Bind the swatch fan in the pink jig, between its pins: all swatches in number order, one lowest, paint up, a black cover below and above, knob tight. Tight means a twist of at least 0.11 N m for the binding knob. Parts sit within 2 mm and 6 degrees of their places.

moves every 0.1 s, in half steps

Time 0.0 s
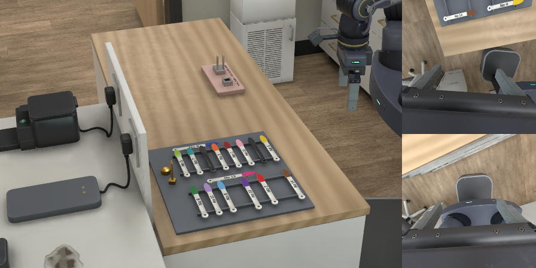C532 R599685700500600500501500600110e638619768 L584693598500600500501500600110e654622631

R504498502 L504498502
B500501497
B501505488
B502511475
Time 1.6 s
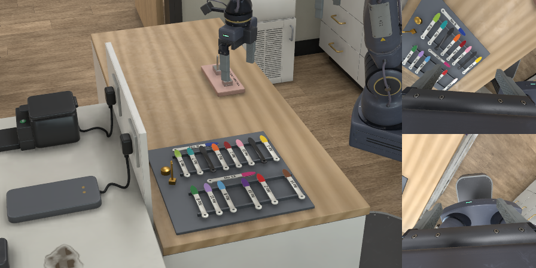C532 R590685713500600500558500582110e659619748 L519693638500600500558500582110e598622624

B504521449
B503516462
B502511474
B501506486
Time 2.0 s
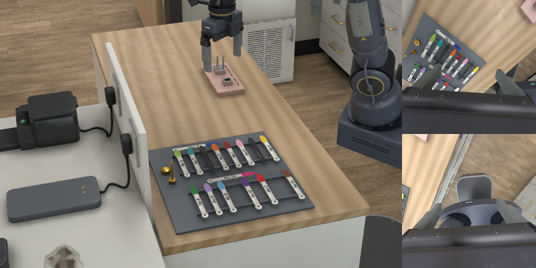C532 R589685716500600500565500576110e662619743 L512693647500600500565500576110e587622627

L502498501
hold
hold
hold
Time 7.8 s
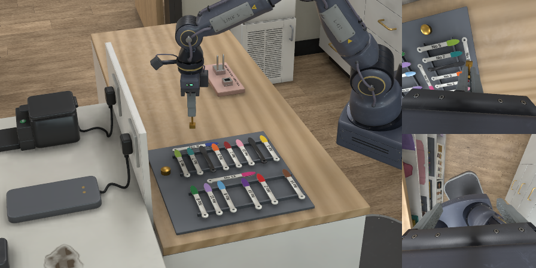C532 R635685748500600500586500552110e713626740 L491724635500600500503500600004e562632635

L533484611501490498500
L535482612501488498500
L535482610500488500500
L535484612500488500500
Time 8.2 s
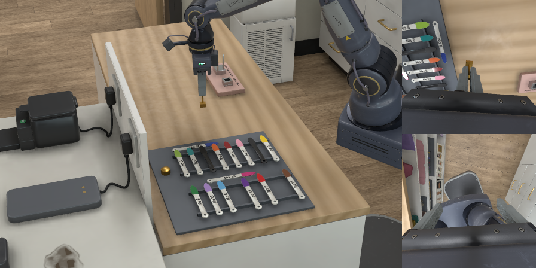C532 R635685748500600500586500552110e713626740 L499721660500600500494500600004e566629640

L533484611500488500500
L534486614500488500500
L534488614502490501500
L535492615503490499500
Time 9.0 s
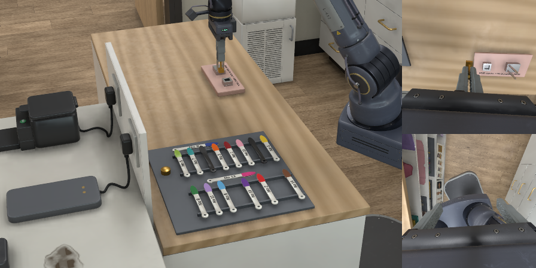C532 R635685748500600500586500552110e713626740 L511718704500600500478500598004e566629657

L532508609502490501500
L524534580
L516560548500496500500
L506566519
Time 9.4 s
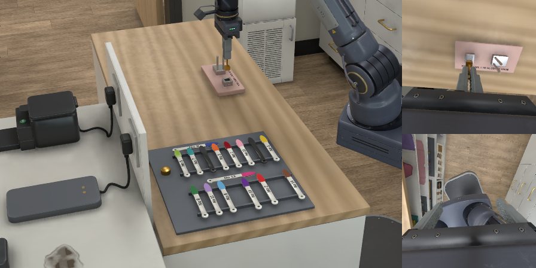C532 R635685748500600500586500552110e713626740 L517724721500600500474500596004e564633668

L503552504e480518512
L499528497
L501510498
hold
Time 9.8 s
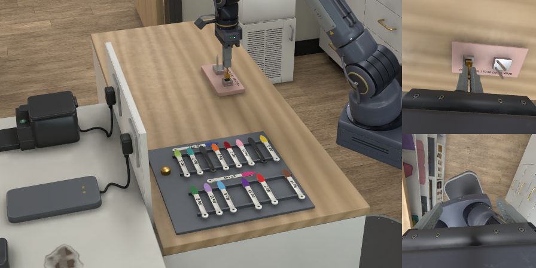C532 R635685748500600500586500552110e713626740 L517732722500600500473500596004e562635670

hold
hold
hold
L500498496
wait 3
L501502498
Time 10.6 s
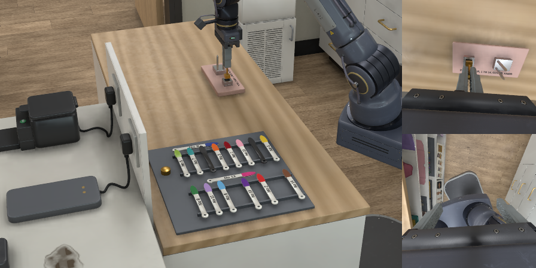C532 R635685748500600500586500552110e713626740 L517732722500600500473500596004e562635670

L502506496500498500500
L502508496
L501506498
L501506498
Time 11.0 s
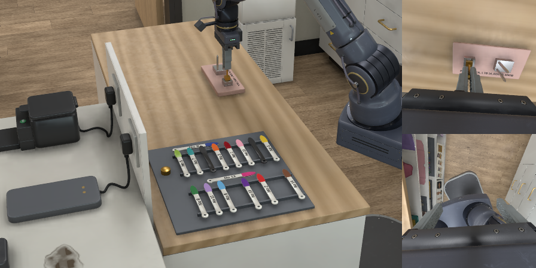C532 R635685748500600500586500552110e713626740 L517733721500600500472500596004e561635670

L501508498
L503512499
L503516499
L501510498
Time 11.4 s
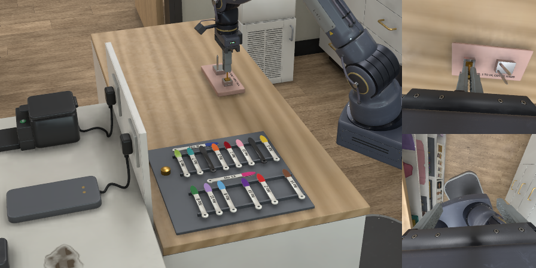C532 R635685748500600500586500552110e713626740 L517736722500600500472500596004e561636671

L501502498
hold
hold
L501500498500500500514
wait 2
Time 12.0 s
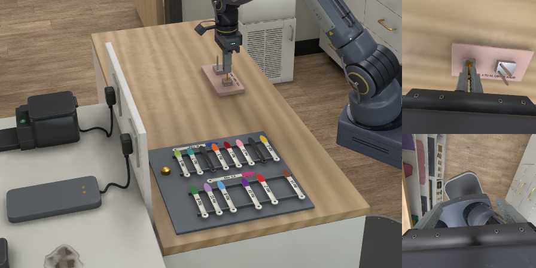C532 R635685748500600500586500552110e713626740 L517736722500600500472500596004e560636671

hold
hold
hold
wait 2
L503474499
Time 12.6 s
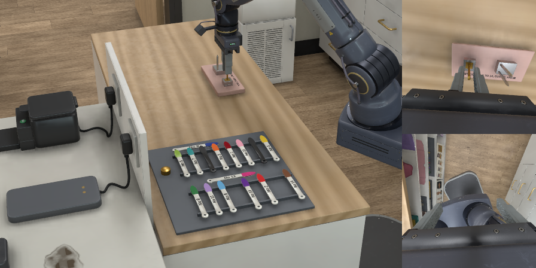C532 R635685748500600500586500552110e713626740 L517736721500600500472500596018e560636671

L503450495500502500500
L507434470502512501500
L512440441500522500500
L517460410500536500500
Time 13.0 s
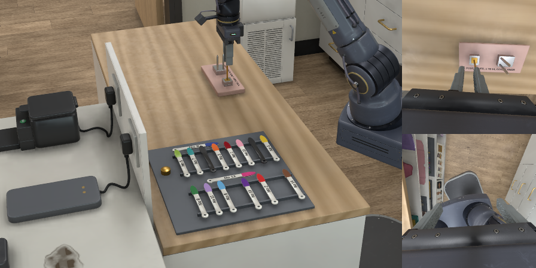C532 R635685748500600499586500552110e713626740 L518725716500600500480500598018e565631663

L523490395500546500500
L524508384500552500500
L525512382500552500500
L524514384498552499500
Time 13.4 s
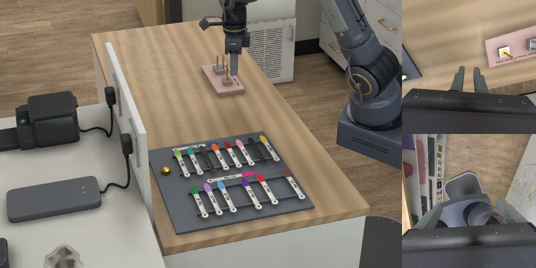C532 R635685748500600499586500552110e713626740 L521725697500600501509499600018e570626647

L524516384498552499500
L523518386500552500500
L524518384500554500500
L524516387500554500500
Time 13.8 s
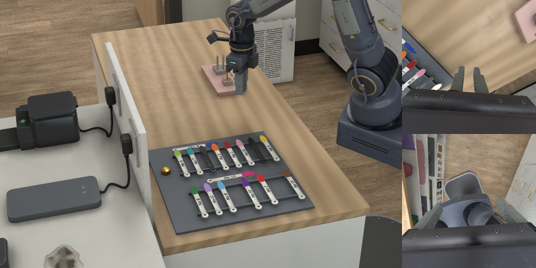C532 R635685748500600499586500552110e713626740 L526729670500600501549499587018e578623634

L523516386498554499500
L523516386500552500500
L522516388500552500500
L524518387500552500500
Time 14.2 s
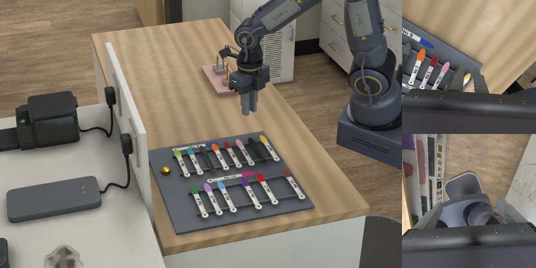C532 R635685748500600500586500552110e713626740 L530733647500600501577499564018e586622628

L524518388500554500500
L523520390499552502500
L521524403499548502500
L515532431498532499500
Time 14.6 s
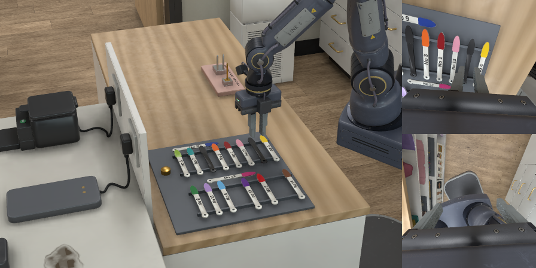C532 R635685748500600500586500552110e713626740 L534737625500600501594500533018e588622626

L508538463498514499500
L502526487
L502510496
hold
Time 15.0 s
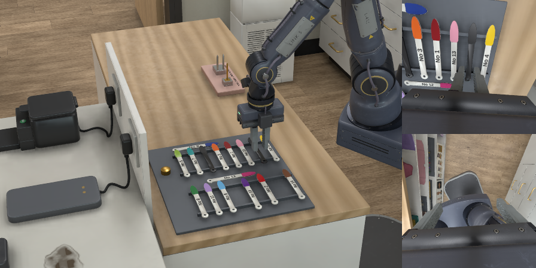C532 R635685748500600500586500552110e713626740 L535742620500600500596500527018e584623626

hold
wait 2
L501500503
hold
L501500503
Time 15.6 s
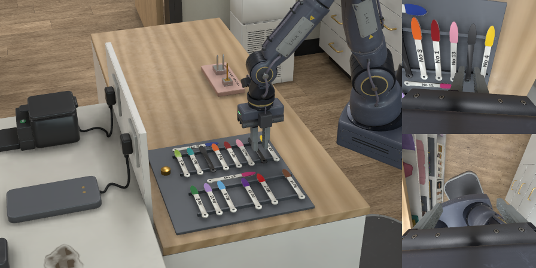C532 R635685748500600500586500552110e713626740 L535743620500600500596500527018e584623626

hold
hold
L500510500
L501520498500502500500
L503526499
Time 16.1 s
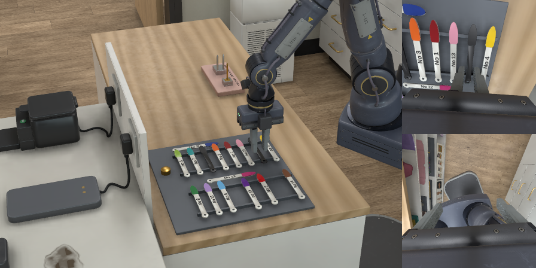C532 R635685748500600500586500552110e713626740 L535745620500600500596500527018e582624627

L503522499
L502512501
hold
hold
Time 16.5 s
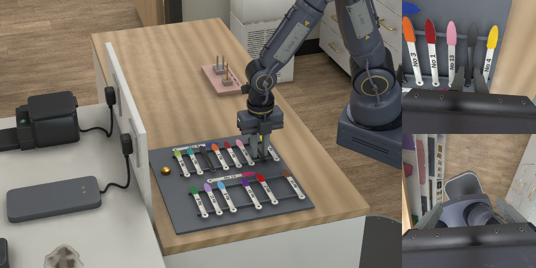C532 R635685748500600500586500552110e713626740 L535748620501600500596499526018e579625627

L503500499499500502491
hold
hold
L500498500
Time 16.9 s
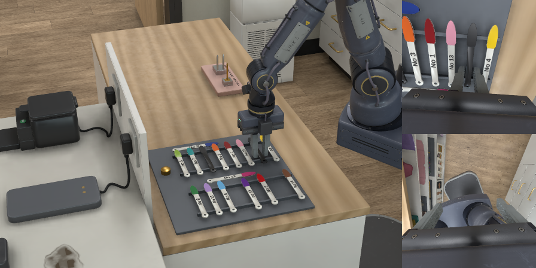C532 R635685748500600500586500552110e713626740 L535748620500600500596500526018e579624627

hold
hold
hold
L502498501500500500497
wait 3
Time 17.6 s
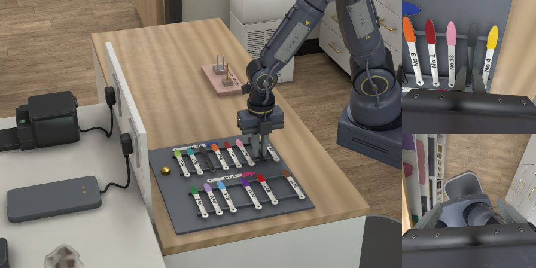C532 R635685748500600500586500552110e713626740 L535748621500600500596500526011e579624627

L501478503
L500458509
L492446537
L488450568
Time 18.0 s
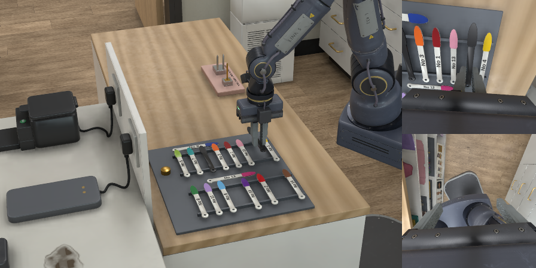C532 R635684748500600500586500552110e713626740 L534740625500600500596500526011e585622626

L482460592
L480472600
L479478606
L481480607
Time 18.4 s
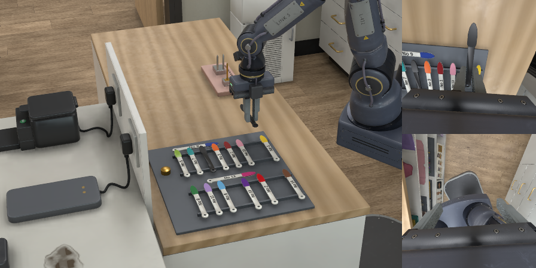C532 R635685748500600500586500552110e713626740 L531734643500600500596500526011e585622628

L480480604
L479480606
L478478608
L481478607
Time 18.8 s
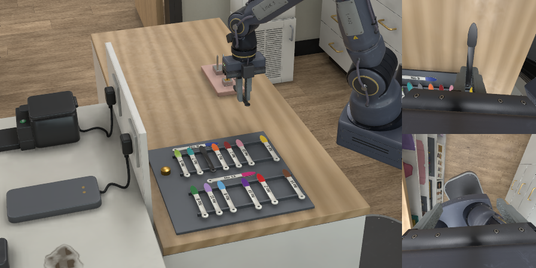C532 R635685748500600500586500552110e713626740 L527730665500600499596500527011e579623633

L480480609
L479482606
L479484606
L478486608
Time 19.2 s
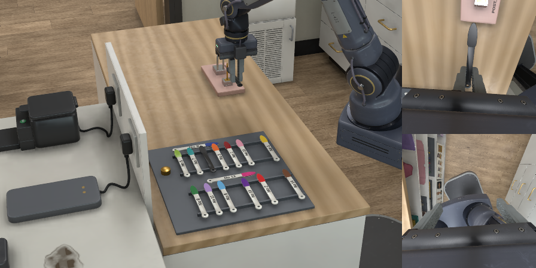C532 R635685748500600500586500552110e713626740 L522726690500600500596500527011e571626642

L479490606
L481494607
L480496609
L479498606
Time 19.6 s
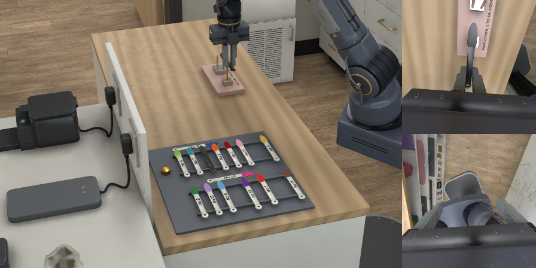C532 R635685748500600500586500552110e713626740 L518726710500600500596500527011e563631656

L480498600
L483500595
L488510568
L493518539502498501500
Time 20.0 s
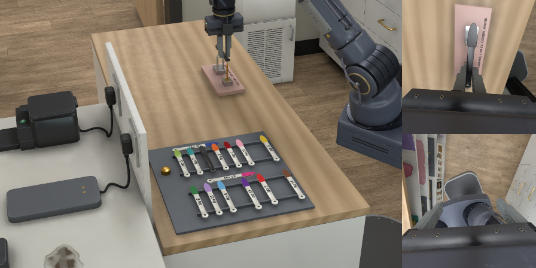C532 R635685748500600500586500552110e713626740 L514727729500600500596500527011e558638670

L497514514
hold
hold
hold
hold
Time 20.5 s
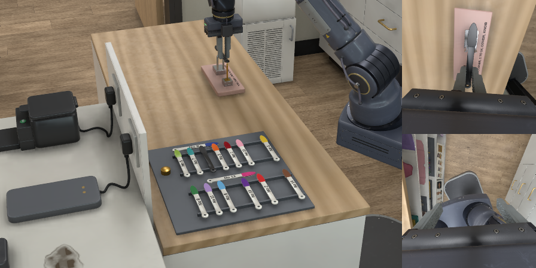C532 R635685748500600500586500552110e713626740 L514728730500600500596500527011e557639672

hold
hold
L502498496
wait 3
L501502498
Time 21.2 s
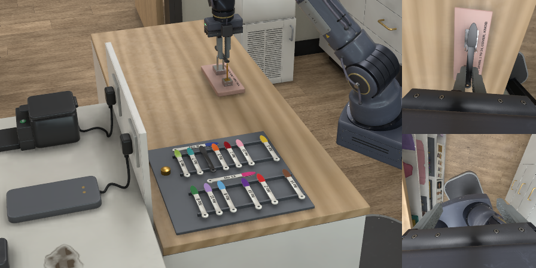C532 R635685748500600500586500552110e713626740 L514728730500600500596500527011e557639671

L502506496
L502510496
L501512498
L503520499
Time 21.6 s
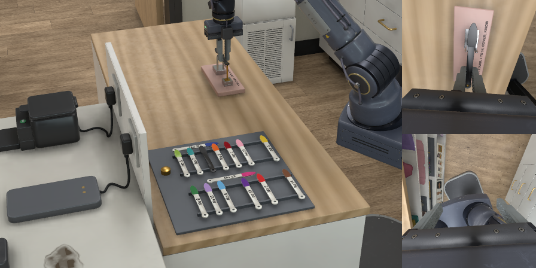C532 R635685748500600500586500552110e713626740 L514731730500600500596500527011e557640672

L503530499
L501540498
L501548498
L501546498
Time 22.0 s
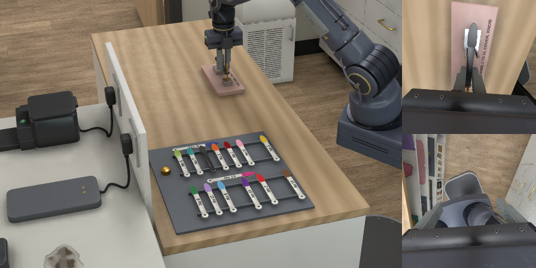C532 R635685748500600500586500552110e713626740 L514740730500600500596500527011e555642674

L501536498500500500507
L501520498
hold
hold
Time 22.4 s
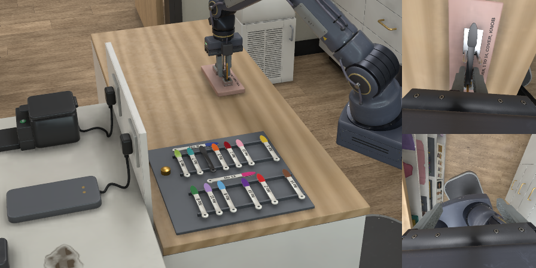C532 R635685748500600500586500552110e713626740 L514744730500600500596500527018e553644675

hold
hold
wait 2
L503476499
L501450498
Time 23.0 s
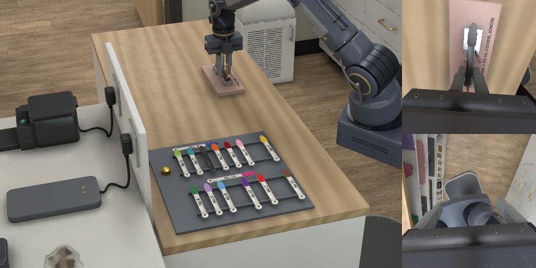C532 R635685748500600500586500552110e713626740 L514742730500600500596500527018e554644675

L502420496
L501408485
L504424453
L504452417
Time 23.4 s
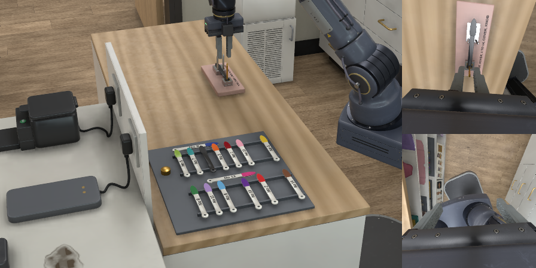C532 R635685748500600499586500552110e713626740 L515725724500600500596500527018e558637668

L506484393
L507500386
L507508386
L507512386
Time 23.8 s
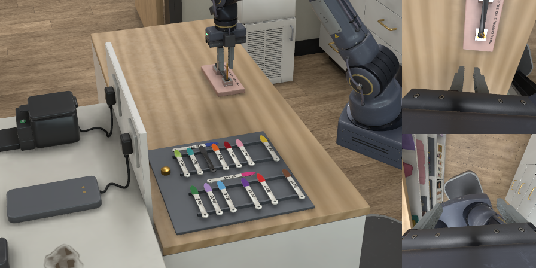C532 R635685748500600499586500552110e713626740 L515725704500600500596500527018e563630653

L507514389
L507514386
L507512389
L507514386
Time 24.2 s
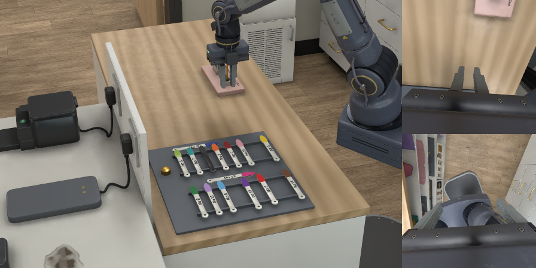C532 R635685748500600499586500552110e713626740 L516728678500600500596500527018e569627641

L507514389
L507514389
L507514386
L506512388
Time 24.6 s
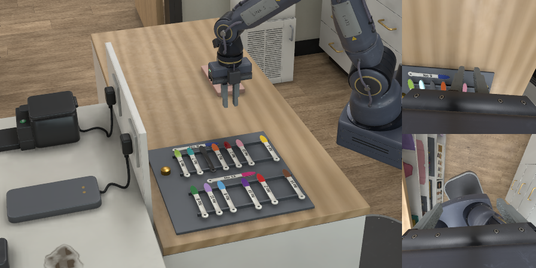C532 R635685748500600500586500552110e713626740 L517732656500600500596500527018e574625633

L506512388
L508514387
L508514387500502500500
L507514389
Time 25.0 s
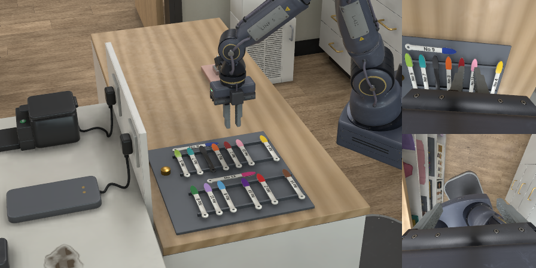C532 R635685748500600500586500552110e713626740 L518734633500600501596500526018e577625629

L506518393
L505524406
L504532435
L501534467
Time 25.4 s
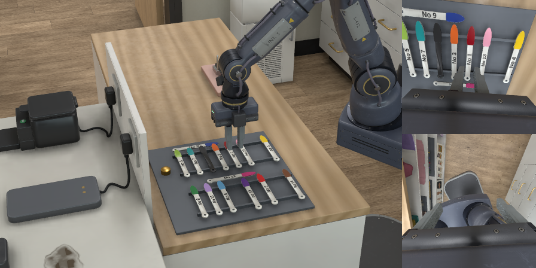C532 R635685748500600500586500552110e713626740 L519740616500600501596500526018e575627626

R502500501 L501524489
hold
hold
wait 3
L501498503
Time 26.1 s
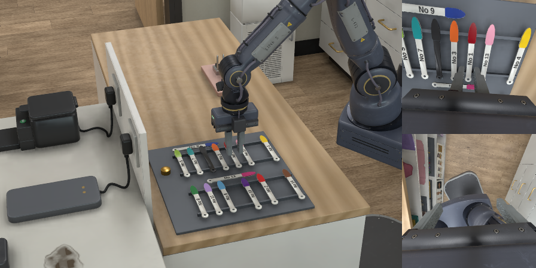C532 R635685748500600500586500552110e713626740 L519742615500600500596500526018e572628626

hold
hold
L502500501
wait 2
L502510501
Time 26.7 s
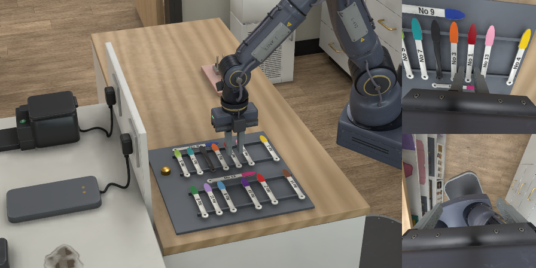C532 R635685748500600500586500552110e713626740 L518742616500600500596500526018e572628626

L504522502
L504526502
L502522501
hold
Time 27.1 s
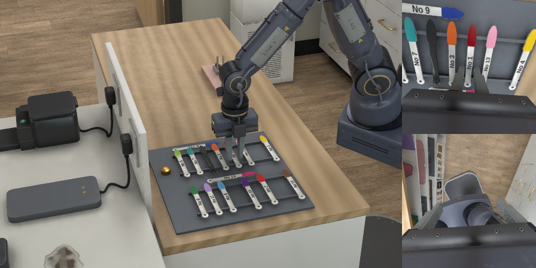C532 R635685748500600500586500552110e713626740 L519747616500600500596500526018e569630626

L503504499
hold
L503498499500498500490
hold
L500498500
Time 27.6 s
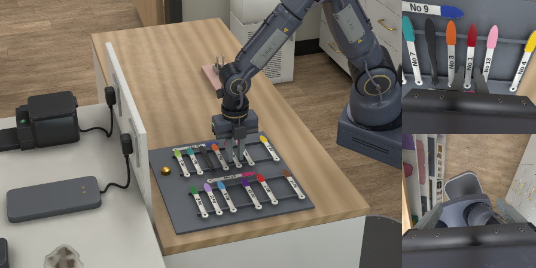C532 R635685748500600500586500552110e713626740 L519748616500600500596500527018e569630626

hold
hold
hold
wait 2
L503476504
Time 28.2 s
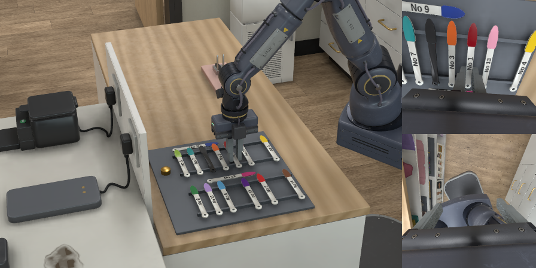C532 R635685748500600500586500552110e713626740 L519748616500600500596500527011e569630626

L501456512
L500446540
L499450572
L498460596
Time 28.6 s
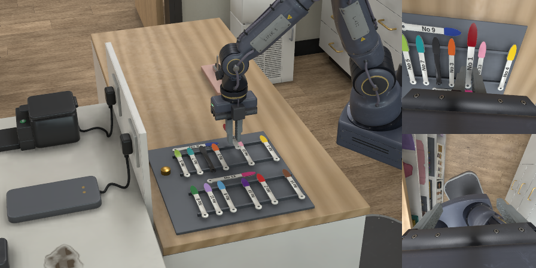C532 R635685748500600500586500552110e713626740 L518737626500600500596500527011e575626628

L496472604
L494478612
L496480613
L496480613
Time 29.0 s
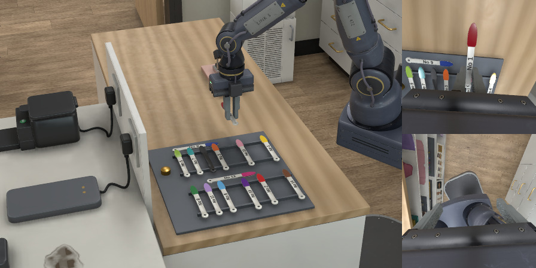C532 R635685748500600500586500552110e713626740 L517733648500600500596500527011e576625631

L497478611
L496478608
L496478608
L496480613
